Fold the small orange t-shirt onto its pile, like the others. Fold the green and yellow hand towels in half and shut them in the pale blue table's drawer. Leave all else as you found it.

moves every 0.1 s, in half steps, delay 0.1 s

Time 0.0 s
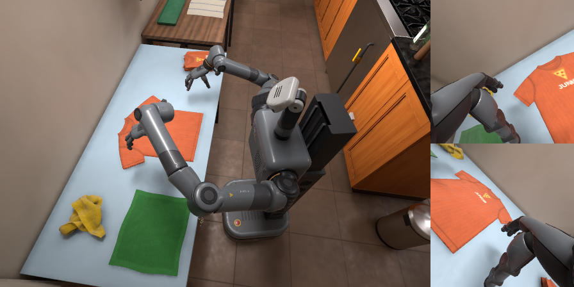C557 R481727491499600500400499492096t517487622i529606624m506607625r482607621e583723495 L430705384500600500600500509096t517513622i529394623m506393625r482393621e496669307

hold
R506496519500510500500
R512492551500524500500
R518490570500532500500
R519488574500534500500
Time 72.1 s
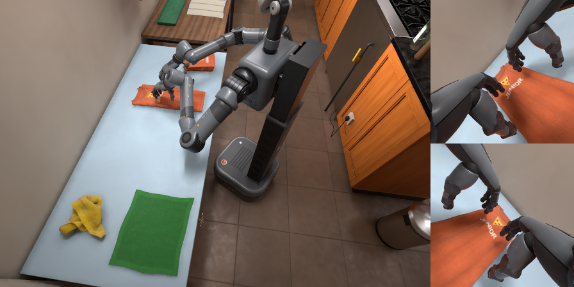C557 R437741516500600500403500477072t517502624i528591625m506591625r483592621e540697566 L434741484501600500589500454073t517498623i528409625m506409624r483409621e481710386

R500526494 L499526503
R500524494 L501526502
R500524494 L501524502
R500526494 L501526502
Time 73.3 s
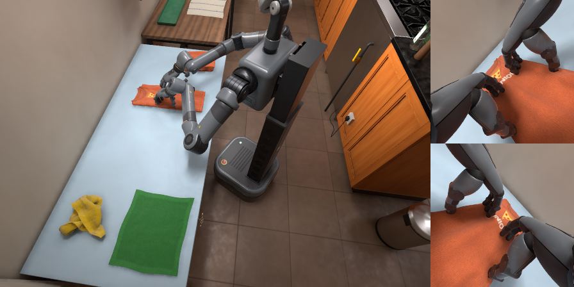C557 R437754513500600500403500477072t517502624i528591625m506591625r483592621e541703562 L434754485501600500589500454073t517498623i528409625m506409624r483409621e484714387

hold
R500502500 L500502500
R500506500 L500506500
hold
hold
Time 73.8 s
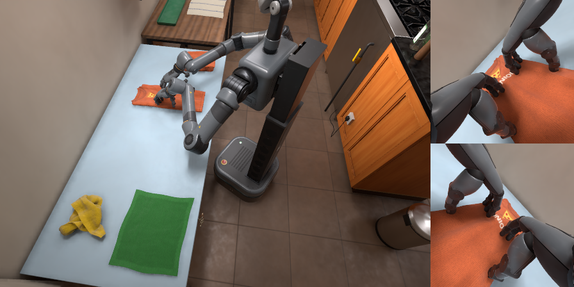C557 R437755513500600500403500477072t517502624i528591625m506591625r483592621e541703562 L434755485501600500589500454073t517498623i528409625m506409624r483409621e484714387

hold
R500504500 L500504500
R500508500 L500508500
hold
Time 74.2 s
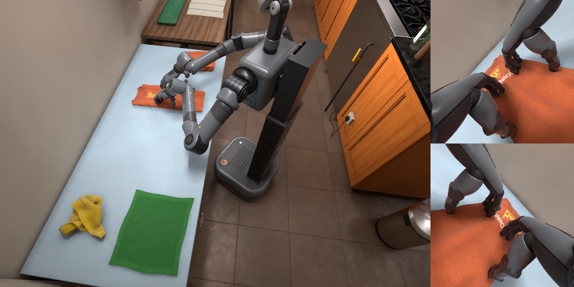C557 R437756513500600500403500477072t517502624i528591625m506591625r483592621e541704562 L433755485500600500589500454073t517498623i528409625m506409624r483409621e484714387

hold
R502502499
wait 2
R500504500 L500504500
R500508500t500499500 L500508500
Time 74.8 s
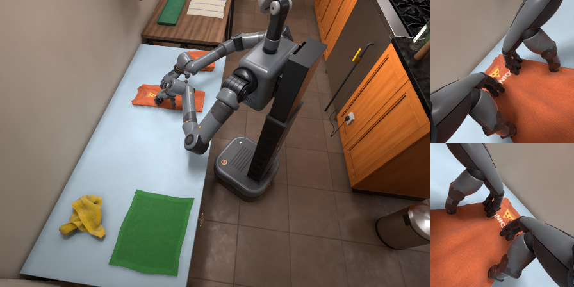C557 R437756513500600500403500477072t517502624i528591625m506592625r483592621e541704562 L434756485500600500589500454073t517498623i528409625m506409624r483409621e484715387

R500508500
hold
hold
L500506500
L500510500
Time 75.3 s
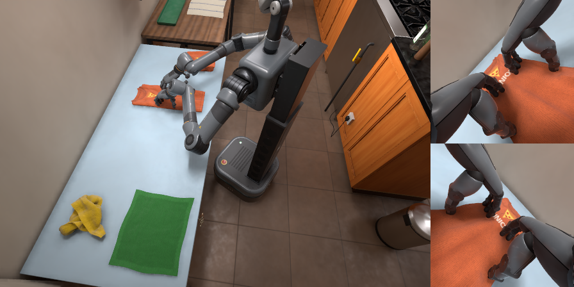C557 R437756513499600500403499477073t517502624i528591625m506591624r483592621e541704562 L434756485500600500589500454073t516498623i528408625m506408624r483409621e484715387

hold
Lt501500500i500501500m500500501
hold
L500508500
Rt501500499
hold
Rt500501500i500499500r500496500 Lt500498500i500502500r500504500
Rt500508501i500495500m500497500r501493500 Lt500493501i500504501m500502500r501506500
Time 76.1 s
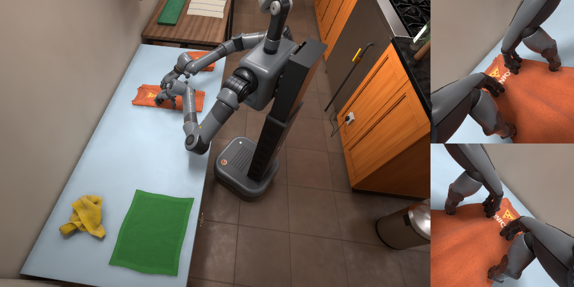C557 R437756513499600500403499477073t517502623i528591625m506591624r484590621e541704562 L434757485499600501589501454072t516498623i528409625m506409625r484411621e485715387

Rt500514501i499492500m500495500 Lt501488501i500507501m500503500
Rt500514500i499492500m500495500 Lt501488500i499507500m500504500
Rt501516499i499490500m500493500r500496500 Lt501485499i499509500m500505500
Rt501510499m500493500r501494500 Lt501482498i499511499m500507500r500503500
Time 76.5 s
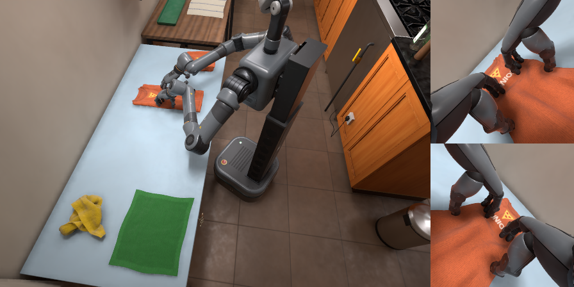C557 R437756513499600500403499477053t517515624i527583625m506587624r484584621e541704562 L434756485500600501589501454057t517486624i527415625m506412624r484415621e484715387

Ri500494500m500494500r501494500 Lt501486498i499511499m500508499r501506500
Rt500499500i500498500m500497500r500497500 Lt500494499m500508500r501509500
Rt500494500i500502500m500500501r500502500 Li499506500m500507500r501510500
Rt499490501i500504500m500502501r500504500 Lt500503501
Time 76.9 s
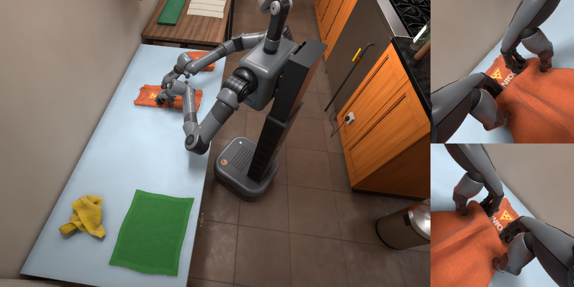C557 R437756513499600500403499477045t517519623i527579625m506582624r484580621e541704562 L434757485500600501589501454036t517475622i526423624m506421624r485424621e484715387

Rt499490500i500504500r500504500 Lt500503501r500505500
Rt499492500i500504500m500502500 Lm500502501r500503500
Rt500494500 Lt499503501r500503500
Lm500502500
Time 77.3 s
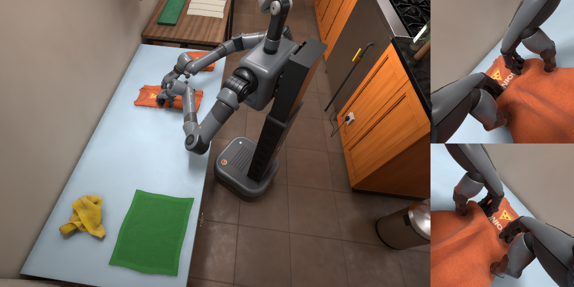C557 R437756513499600500403499477057t516509623i527583625m506583624r484583621e541704562 L434756485500600501589501454036t517477623i526424625m506423625r485429621e484715387

Rt500501500i500499500m500498500r500498500 Lr500502500
Rt501506500i500498500m500499500r501494500 Lt500503500i500501500m500501500r500499500
Rt501513500i500494500m500497500 Lt500507500i500497500m500497500r499493500
Rt501518499i499491500m500496500 Lt500509500i500495500m500495500r499489500
Rm500495500r500498500 Lt500509500i500495500m500495500
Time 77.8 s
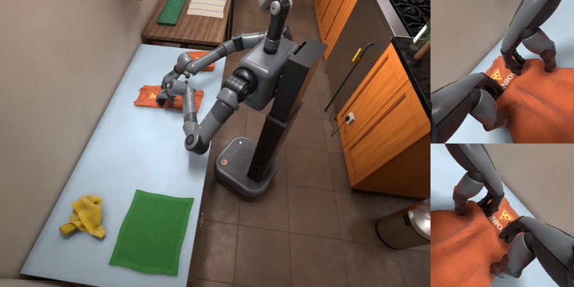C557 R437756513499600500403499477046t517518623i526579625m506581624r485578621e541704562 L434757485500600501589501454043t517482623i526423625m506422624r485424621e484715387

Rt500508499i500494499m500495500r500496500 Lt500507500i500495500m500496500
Rt500502500i500496500m500495500r501494500 Lt500506500m500497501
Rt500499500m500496500r501494500 Li500497500m500497501
Ri500498500 Lt500499500i500501500m500501501r500502500
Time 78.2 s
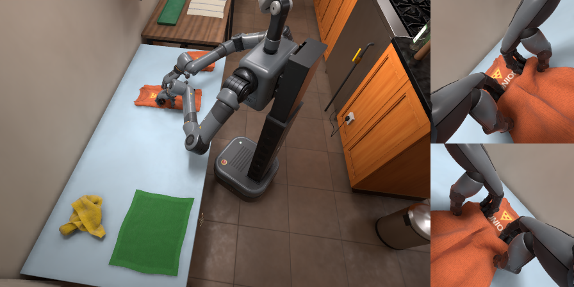C557 R437756513499600500403499477034t517525623i526574624m506577624r485573621e541704562 L434757485500600501589501454053t517488623i527419624m506419624r484419621e485715387

Rt500497501i500499500r500499500 Lt500494500m500501500r500505500
Rt500493501i500503500m500501501r500504500 Lt501488500i500505500m500502500
Rt500491501i500505500m500503501r499507500 Lt501483498i499508499m500504499
Rt500491500r499507500 Li499508499r500502500
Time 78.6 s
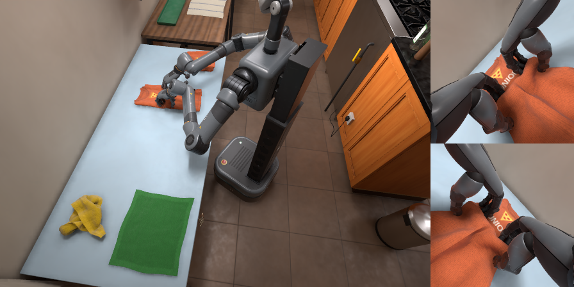C557 R437756513499600500403499477037t517522623i526574625m506576624r485573621e541704562 L434757485500600501589501454045t517482623i526421624m506420624r485424621e484715387

Rt499493500i500504500m500503500 Lt500492499m500504500r500504500
Rt499495500i500503500 Lt500499500i500504500m500503500r500505500
Rt500496500i500503500m500502500 Lt500503501i500502501m500503501
Rt500501500i500499500m500499500r500498500 Lr500503500
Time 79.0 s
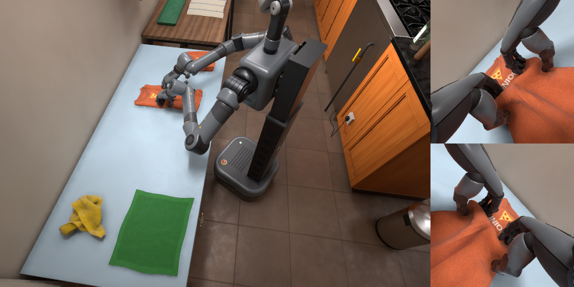C557 R437756513499600500403499477048t517514623i526578624m506579624r485578621e541704562 L434757485500600501589501454031t517473622i526426624m506425624r485428621e484715387

Rt500505500m500499500r500494500 Lt500504501m500501501r500501500
Rt501512499i500495500m500497500 Lt499506501i500499500m500499500r500497500
Rt501518497i499492499m500496499 Lt499507501i500498500m500499500r500495500
Ri499492499m500495499r500498500 Lt499507501r500495500
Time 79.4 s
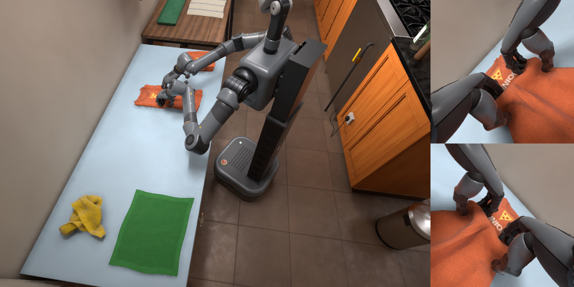C557 R437756513499600500403499477039t517521623i526576624m506577624r485573621e541704562 L434757485500600501589501454035t517477623i526426625m506425624r485428621e484715387

Rt500508499m500496500r500497500 Lt500506500i500498500
Rt500501501m500497501r500496500 Lt500502500i500501500m500501500r500501500
Rt500498501r500496500 Lt500497500m500500501r500505500
Rt500497501i500499500m500498500r500497500 Lt501491499i500503500m500501500
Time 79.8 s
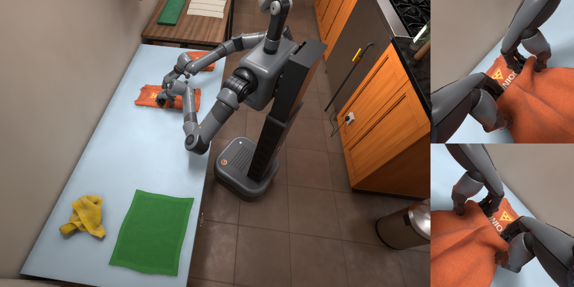C557 R437756513499600500403499477024t517531622i526570624m506573624r485570621e541704562 L434757485500600501589500454040t517481623i526425624m506424624r485425621e484715387

Rt500496501m500498500r500497500 Lt501487498i500506499m500502499
Lt501486497i499508499m500504499
Rt500498501 Lt501484496i499510498m500505499r500502500
Rt500500501i500499500m500498500 Lt501486496i499510498m500506499r500502500
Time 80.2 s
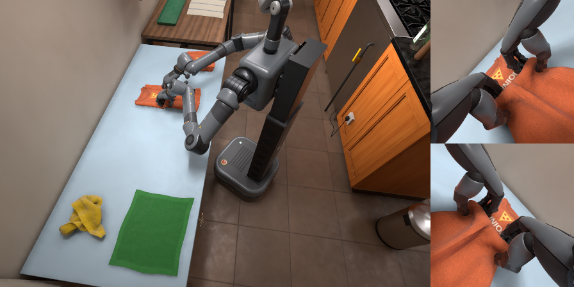C557 R437756513499600500403499477026t517529622i526569624m506572624r486567621e541704562 L434757485500600501589501454023t518468621i526429624m506427623r485429621e484715387

Rt500506499i500495500m500496500r500499500 Lt501487496i499511498m500506499r500503500
Rt501513496i499492499m500494499 Lt501490497i499510498m500506499r500503500
Rt502521493i499487497m500492498r500498500 Lt501492498i499509498m500505500r500504500
Rt502518494i499488497m500493499r500497500 Lt501491497i499509498m500505500r500504500
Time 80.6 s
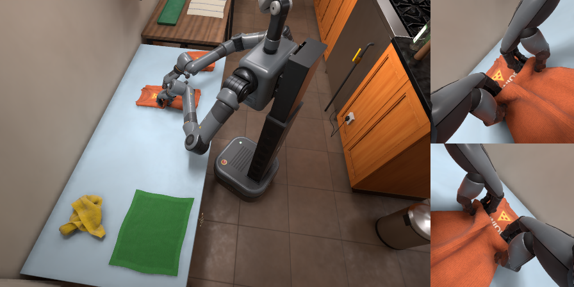C557 R437756513500600500403499477013t518536621i525564623m506568623r486566621e541704562 L434757485500600501589500454006t518457619i525436623m506433622r486433621e484715387

Rt501513495i499490497m500494499r500497500 Lt501490496i499510497m500505499
Rt501512495i499490497m500494499r500497500 Lt501489496i499511497m500506499r500503500
Rt502513495i499489497m500494499r500497500 Lt502488495i499512497m500506499r500503500
Rm500494499r500497500
Rt502514494i499488496r500497500 Lt502487494i499513496m500506498r500503500
